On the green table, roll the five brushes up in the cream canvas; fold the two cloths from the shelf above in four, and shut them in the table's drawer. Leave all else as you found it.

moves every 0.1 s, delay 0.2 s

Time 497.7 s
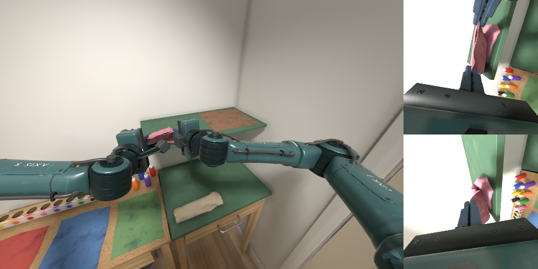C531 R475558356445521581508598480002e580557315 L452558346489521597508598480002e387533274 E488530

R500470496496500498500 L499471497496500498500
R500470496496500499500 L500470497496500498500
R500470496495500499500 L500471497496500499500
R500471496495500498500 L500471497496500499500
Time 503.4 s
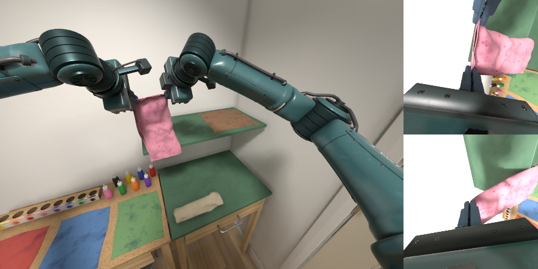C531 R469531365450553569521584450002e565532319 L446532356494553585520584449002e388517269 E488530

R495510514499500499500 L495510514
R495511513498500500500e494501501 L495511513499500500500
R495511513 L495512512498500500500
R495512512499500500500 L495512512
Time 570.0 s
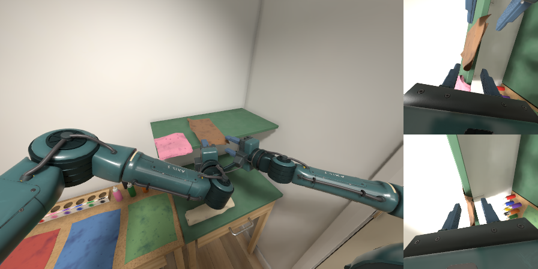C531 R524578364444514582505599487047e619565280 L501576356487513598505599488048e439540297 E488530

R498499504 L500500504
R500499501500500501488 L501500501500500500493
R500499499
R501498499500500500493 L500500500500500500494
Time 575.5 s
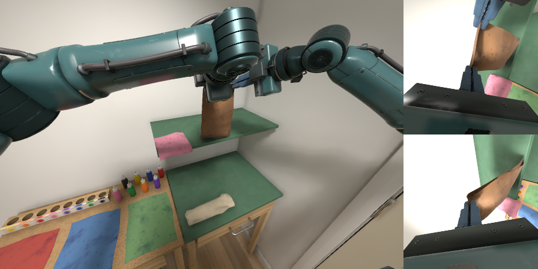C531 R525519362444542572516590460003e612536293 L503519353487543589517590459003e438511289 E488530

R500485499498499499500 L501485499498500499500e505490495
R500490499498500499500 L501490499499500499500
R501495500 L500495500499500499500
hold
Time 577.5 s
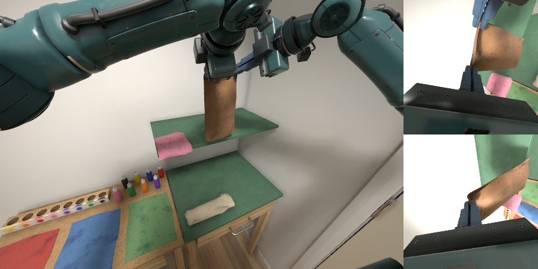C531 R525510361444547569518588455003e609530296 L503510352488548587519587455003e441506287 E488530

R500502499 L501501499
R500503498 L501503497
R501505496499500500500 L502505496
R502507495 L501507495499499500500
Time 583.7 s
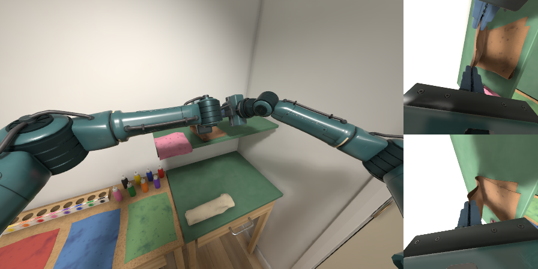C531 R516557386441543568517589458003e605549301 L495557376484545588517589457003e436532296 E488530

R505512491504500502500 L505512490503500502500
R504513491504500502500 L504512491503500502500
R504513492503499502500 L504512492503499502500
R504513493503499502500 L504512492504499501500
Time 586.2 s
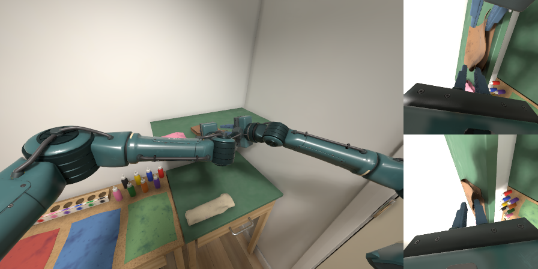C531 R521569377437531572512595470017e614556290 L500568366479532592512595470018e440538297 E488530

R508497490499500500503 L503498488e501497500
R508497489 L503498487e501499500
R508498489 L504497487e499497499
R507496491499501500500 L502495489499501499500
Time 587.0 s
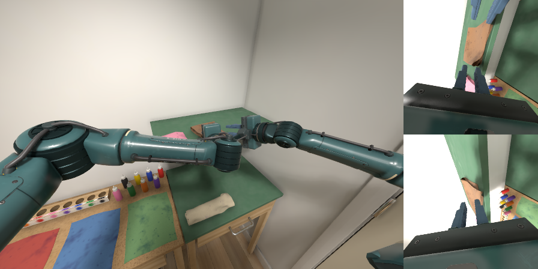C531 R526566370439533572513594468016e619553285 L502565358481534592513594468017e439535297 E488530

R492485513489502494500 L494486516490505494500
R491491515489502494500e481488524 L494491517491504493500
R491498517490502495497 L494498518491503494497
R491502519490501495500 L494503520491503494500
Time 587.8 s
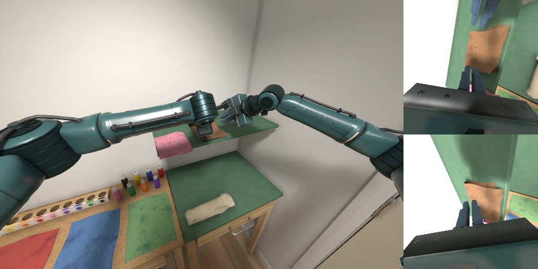C531 R520559382448560560523578442007e604546302 L497559371497559581524579443006e431535296 E488530

R491505519490502495493 L494504520492502495494
R491504519491501495500 L494506520492502495500
R491504519491501495500 L493505519492502494500
R493503515493501496500 L495504514493502495500
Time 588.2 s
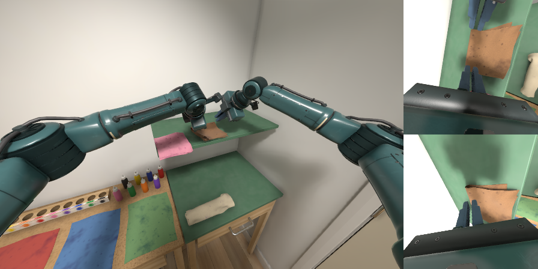C531 R515562391455574550528565429001e588542312 L494562380505570571528567432000e433537296 E488530

R495502509495501497500 L497502510495502497500
R498501504 L499500505
hold
hold
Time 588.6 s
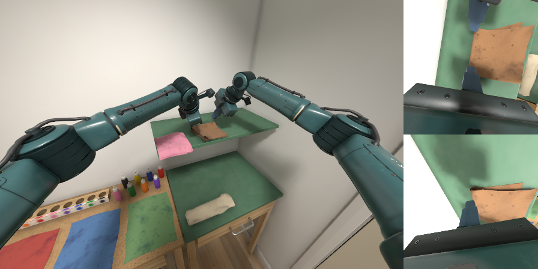C531 R513564397460581543531556423000e579540316 L492564386512576564530559425000e436538297 E488530

hold
hold
hold
R500502501 L499502501
R500504502500500499500 L499504503
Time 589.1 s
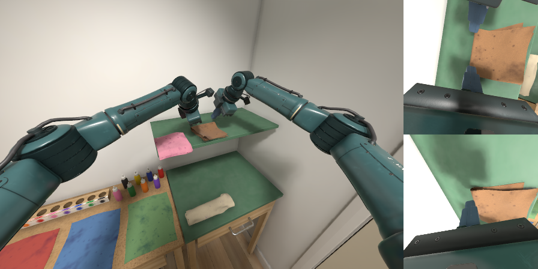C531 R512564397460581543531556423000e579540316 L492564386511576564530559425000e436538297 E488530

R499507504 L499507504500499500500
R498509505 L499509505
R499510504 L498510505
R499510503 L499510504
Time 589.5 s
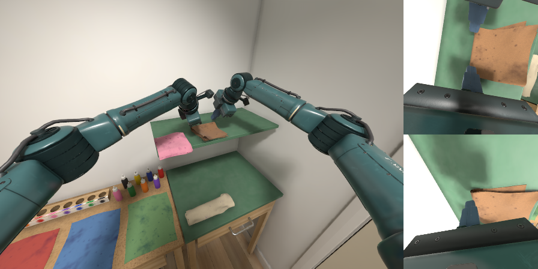C531 R512566398461581543531556423000e578541317 L492566388511576564531559425000e437539297 E488530

R500511502 L500510502
R500511502 L500510502
R500509501 L500508501
R500507501 L500506501
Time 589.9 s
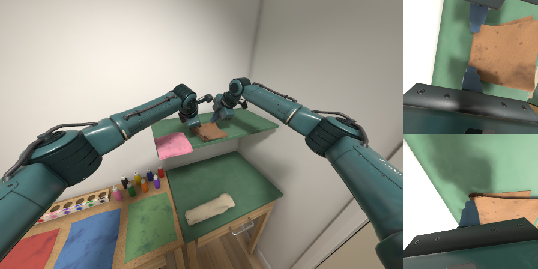C531 R512570399461581543531556423000e577542317 L491570389511576564531559425000e437541297 E488530

hold
R500501500 L500501500
hold
hold
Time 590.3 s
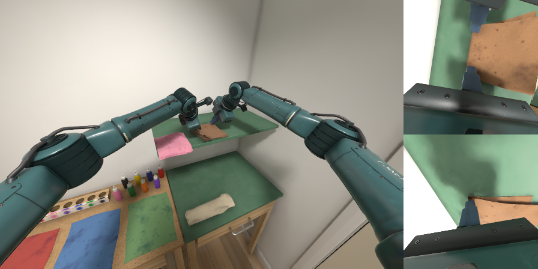C531 R512572399461581543531556423000e578544317 L491572389511576564531559425000e437542297 E488530

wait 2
R500501500 L500501500
R500502500
R500503500 L500502500
R500503500
R500503500
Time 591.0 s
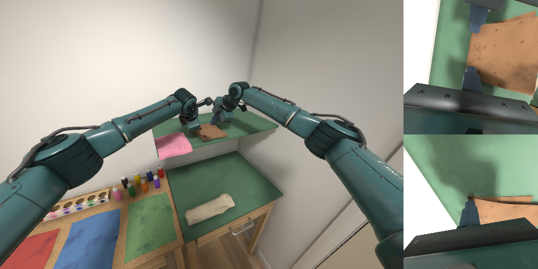C531 R512573399461581543531556423000e578544317 L491573389511576564531559425000e437542297 E488530

L500501501
L500502501
R501503501
L500501500
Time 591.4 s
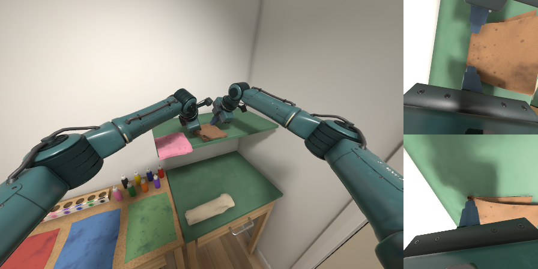C530 R512573399460581543531556423000e578544317 L491573389511576564531559425000e437543297 E488530

R501503500 L500501499
R502503497 L501502498
R503503495 L502502496
R503503493 L502502494
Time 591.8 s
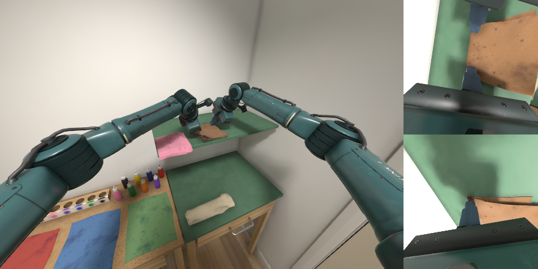C530 R512573399460581543531556423000e578545317 L491573389511576565531559426000e437543297 E488530

R503503491 L502502494499500500500
R504503490 L503502493
R505503490 L504502493
R505503490 L504502493
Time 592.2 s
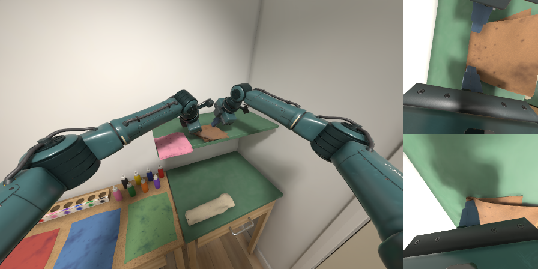C530 R513574396460581544531556423000e581545316 L492573387511576564531559425000e436543297 E488530

R504503491 L503502493
R503503492 L502503494
R502503494 L501503496
hold
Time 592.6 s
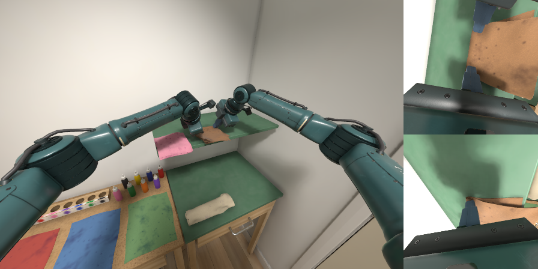C530 R515574392460581544531557424000e586546314 L494573383511576564531559425000e434543297 E488530

R501503499
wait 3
R501504499 L501502500
R502504497 L501502499
R502503495 L501503498
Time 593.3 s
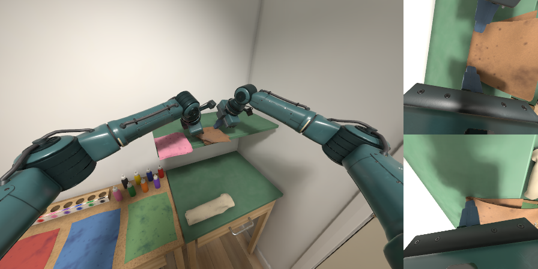C530 R515574391460581544531556423000e587546313 L494573383511576564531559425000e434543297 E488530

R502503494 L501503498
R502504495 L501502498
hold
hold
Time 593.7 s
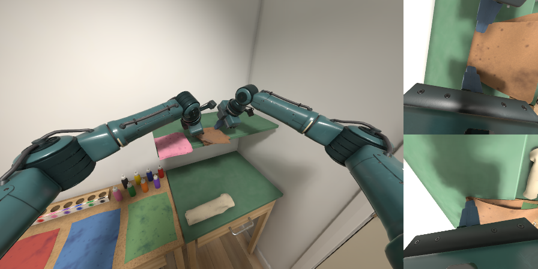C530 R516574389460581544531557424000e589546312 L494573382511576564531559425000e433543297 E488530

R500503500
R501501500 L500500500
R501498500 L500497500
R501492499 L501492499
R501487498499500500500 L501487497500500501500
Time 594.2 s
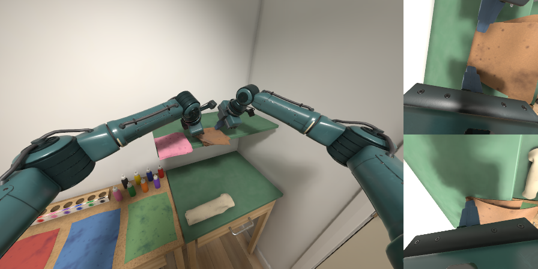C531 R517573388461581543531556423000e589546312 L494573381511576564531559425000e433543297 E488530

R501484496 L500485495
R502486495500500500510 L500486493501500501510
R504488492502501500508 L500489490502499502508
R506490489503501499513 L500491485504498504513
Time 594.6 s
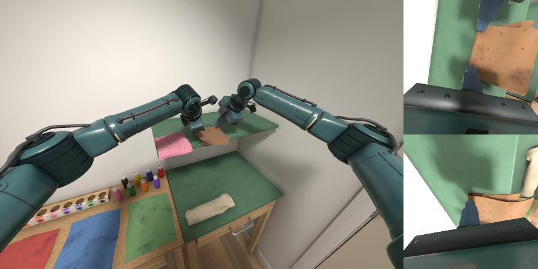C531 R517568387461581543531555423000e589544312 L494568380510576564530559425000e433541297 E488530

R507491486504501499500 L500491482505498504500
R507492486504501500513 L499492480505498504509
R506493486504502500500 L499493480505498505500
R506493487504502499500 L500493482505499505512
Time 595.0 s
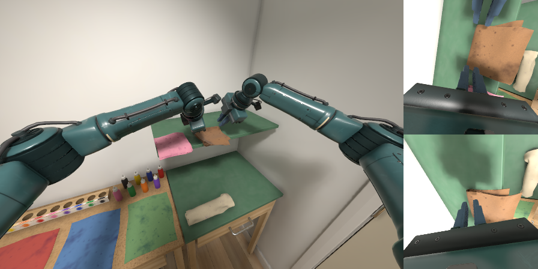C531 R519564382462580547530559425018e594543310 L494564373505572569529565430010e430539296 E488530

R505494489504501499500 L501494485504499503500
R504496493 L500496490503499502500
R501498496501500500500 L499498495
R501499499500500500503 L499500499
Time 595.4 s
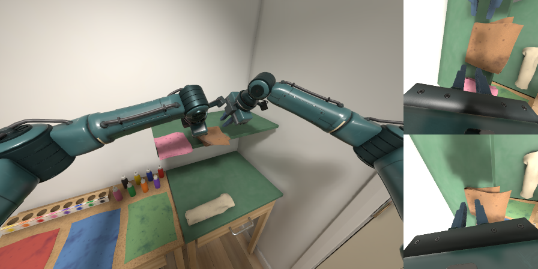C531 R522561377464577553529563428020e599543306 L494561366500568574526571435022e427537295 E488530

R500500500
hold
hold
hold
B497498500
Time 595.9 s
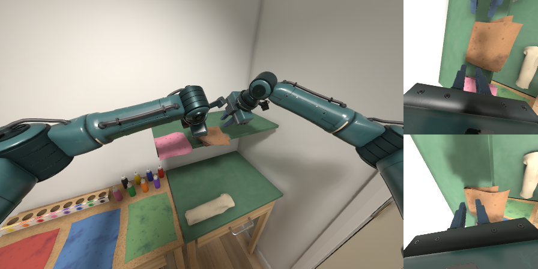C531 R522561377464577553529563428023e600543305 L494561365499567574526572435022e427536295 E488530

B488492500
B475484500
B463476500
B455471500
B451469500
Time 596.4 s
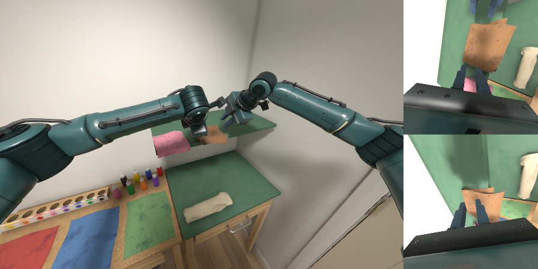C531 R522561376464577552529563428023e602543303 L494561365500567574526571435022e429536293 E488530

B452470500
B457473500
B466478500
B478485500
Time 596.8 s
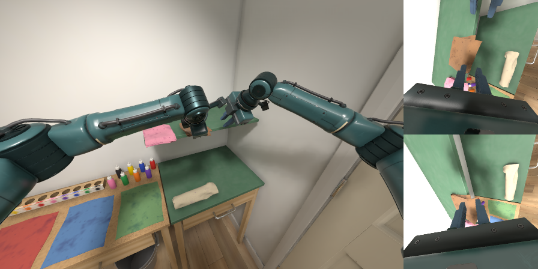C530 R522561377464577553529563428023e601543304 L494561366499567574526572435022e428536294 E488530

hold
hold
hold
hold
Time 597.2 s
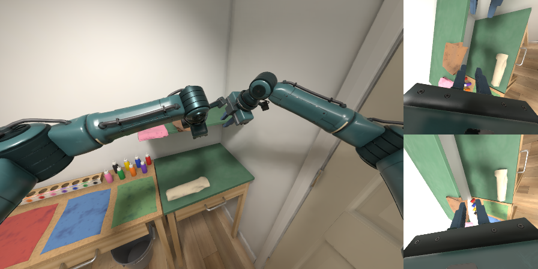C530 R522561377463577553529563428023e599543306 L494561366499567574526572435022e426536296 E488530

hold
hold
hold
hold
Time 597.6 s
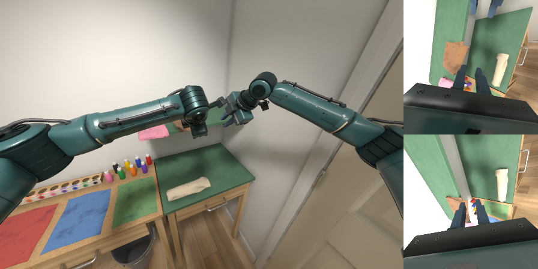C530 R522561377464577553529563428023e600543306 L494561366499567574526572435022e427536295 E488530

hold
hold
E501508
E504529
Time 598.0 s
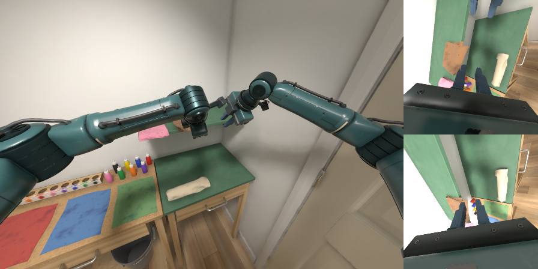C531 R522561377464577553529563428023e600543306 L494561365499567574526572435022e427536295 E488530

E507551
E508561
E506549
hold
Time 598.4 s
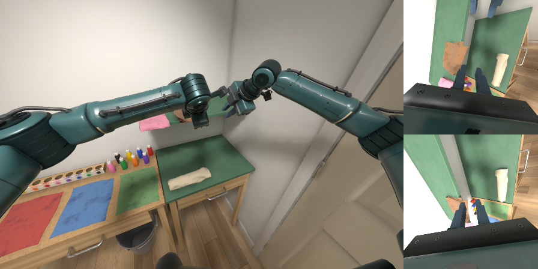C538 R525558377465577553528563428023e601540305 L497558366501567574525572435022e428533297 E489537

hold
hold
hold
hold
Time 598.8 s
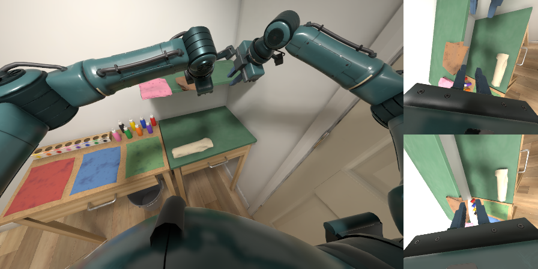C545 R527555378465577554527563427023e602537304 L499555368502567574524572434022e429530300 E490545

hold
R499506500 L498500500
R498514500501501500503 L496501500501500501503
R497525501503502499500 L493502500503500501500
R496533501504502499505 L491502499504500501500
R495538500504502499500 L489502499504500501500
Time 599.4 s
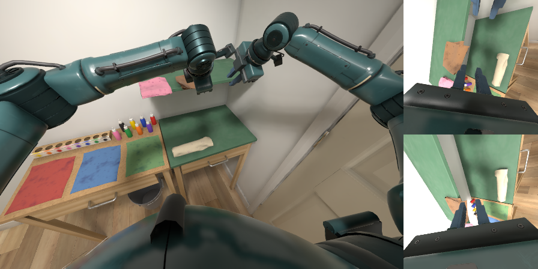C546 R526559378466576555526564428026e603539304 L498555368501566575523573435025e427531300 E490545

R494540500505502499500 L488502499504499502503
R495541499504502499500 L488502499504499502500
R497541498504502500503 L488502499504500502500
R499542496503501500500 L488502499504500502500
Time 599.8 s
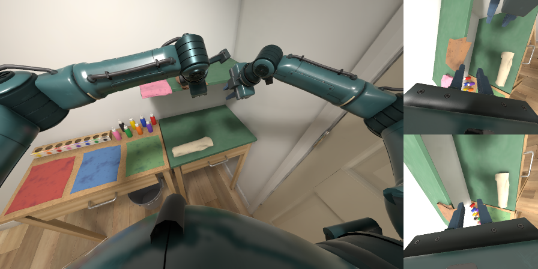C546 R525573378469573560526568431029e603544303 L494556367500562578522576439028e424531299 E490545

R500542494502501499500 L488502500504499502503
R501541494502501499500e501514496 L488502499504499502500
R501541493502501499500e500515496 L487503499504500502500
R501541493502502500500e500517495 L488503499505500501500
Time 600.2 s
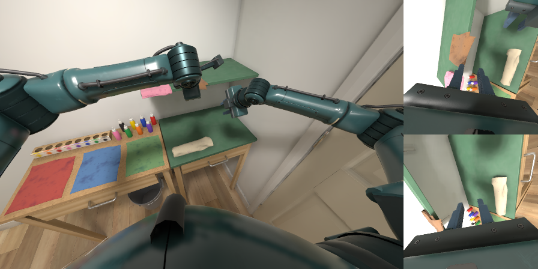C546 R524593376471571564525571433032e604553301 L488557367497557582520581445031e418533297 E490545

R500542493502502500503e499519495 L488502499505500501504
R501542494502501499500 L488502499504500502500
R501541494502501499500 L488502499504499502500
R501541492502501500500 L488502500504499502500
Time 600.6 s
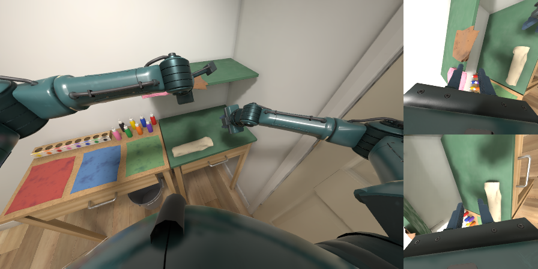C546 R524610373473569567523572435035e603561299 L483558366496551586518585451035e413534296 E490545

R502541491502501500500 L488502499504500502504
R503540489502501500500 L488502499504500502500
R503539487 L488502499504500501500
R505539486501500500500 L489502499504500501500
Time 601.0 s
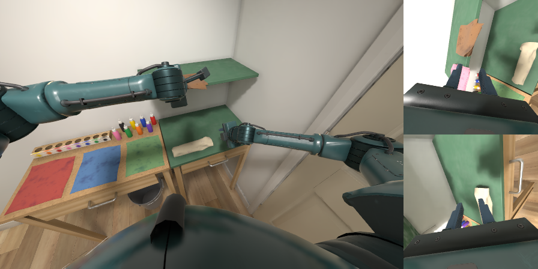C546 R525628370474567569523574437035e602570296 L478559366495546589516588456039e409535294 E490545

R506539485502500500500 L488502499505499502503e490499495
R505539485 L488503499505499502500
R505539485501500500500 L488502499504499502500
R505538486e495517488 L488502499504500502500
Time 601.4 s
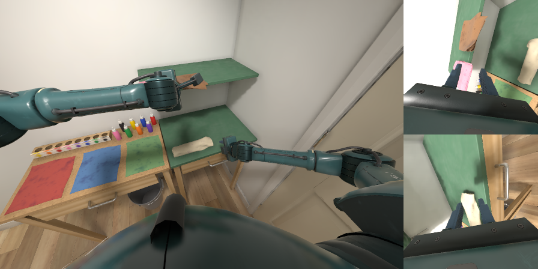C546 R527644364474565571523576439035e601579291 L473559365493539592514591462042e405535292 E490545

R505539486e493518488 L488502499504500502504
R504538488501500500500e491519489 L489502499504500501500
R504536490 L489502499504499501500
R503528493 L492501500
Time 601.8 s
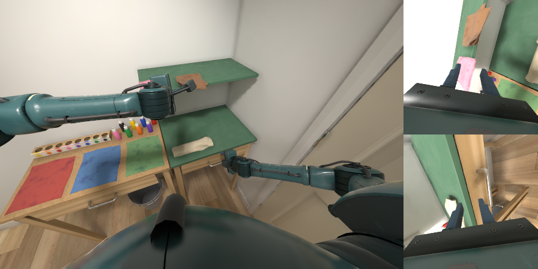C546 R528659359474565571523576439035e599585287 L468560365492534594512594467046e402536290 E490545

R501518495 L495501500502500501500
R501508498
R500503499
L500500500
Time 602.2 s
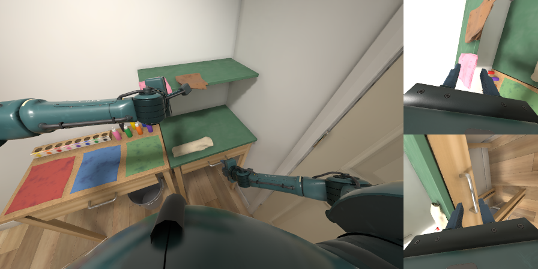C546 R530671356474564572522577440035e596591283 L465561365491530595511595471046e399537289 E490545

hold
hold
R500501502
R499502503
R498505505
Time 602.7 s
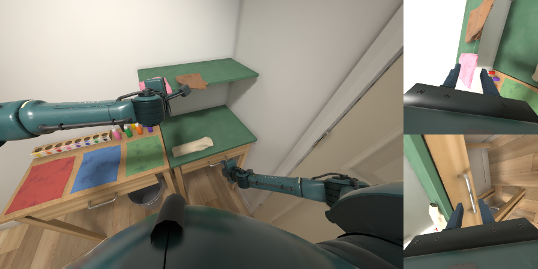C546 R530671355474564572522577440035e595592283 L465561365491530595511595471046e399538288 E490545

R497507507500500501497
R497508509
R496508509499500500500
R497508510
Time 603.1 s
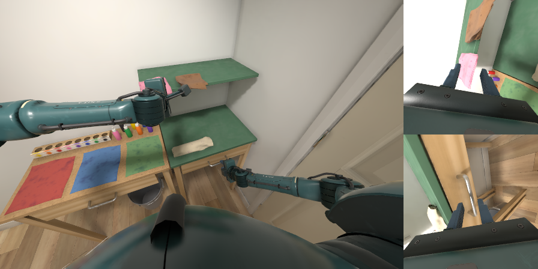C546 R528674358473564572522577440032e592593284 L465561365491530595511595471046e399538288 E490545

R497509509
R497508509
R496508509
R497508509
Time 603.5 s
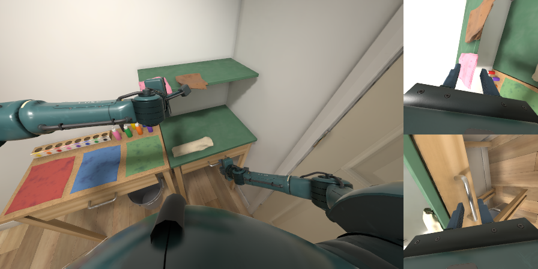C546 R527677362473565572522576439032e588595285 L465561365491530595511595471046e399538288 E490545

R497507508
R498505506
R499504504
hold
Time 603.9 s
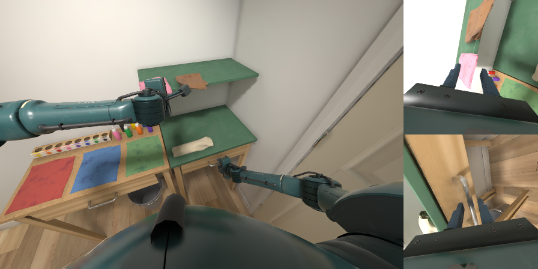C546 R526680365473565572522576439032e583597286 L465561365491530595511595471046e399538288 E490545

hold
hold
R500500500500500500468
hold
hold
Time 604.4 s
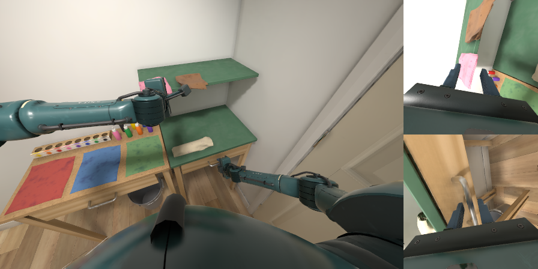C546 R526681366473565572522576439032e582597287 L465561365491530595511595471046e399538288 E490545

hold
hold
hold
hold
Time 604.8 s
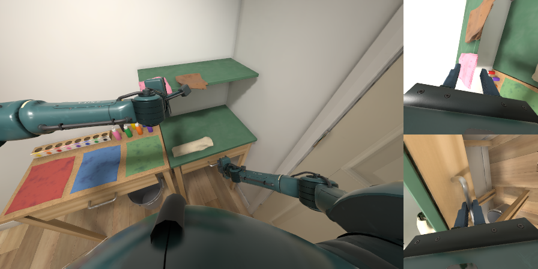C546 R526681366473565571523576440012e582597287 L465561365491530595511595471046e399538288 E490545

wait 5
R500499501
hold
hold
hold
R500499500
R501499498
R501499497
R502499494
R503499492
R504499490
R504499489
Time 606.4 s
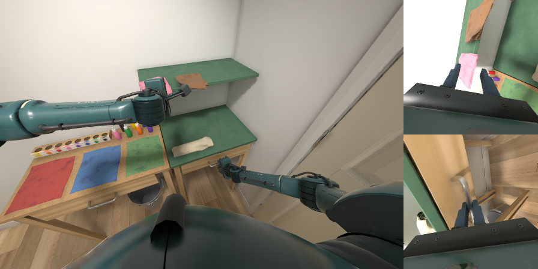C546 R526681365473565572523576440012e583597285 L465561365491530595511595471046e399537288 E490545

R505499487
R505499485
R505499484
R506499483
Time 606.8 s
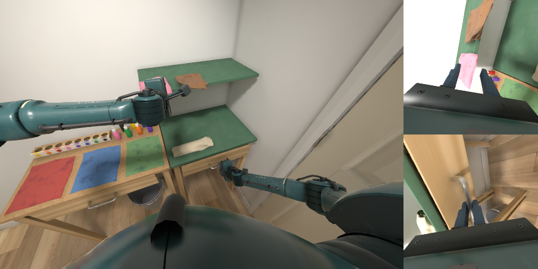C546 R528681361473565572523576440012e586597283 L465561365491530595511595471046e399537288 E490545

R506499483
R506499483
R505499483
R506500482
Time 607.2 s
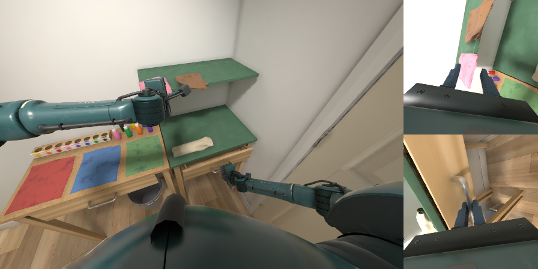C546 R530681354473565572523576440012e590597279 L465561365491530595511595471046e399538288 E490545

R505500482
R505500482
R505500482
R505500481
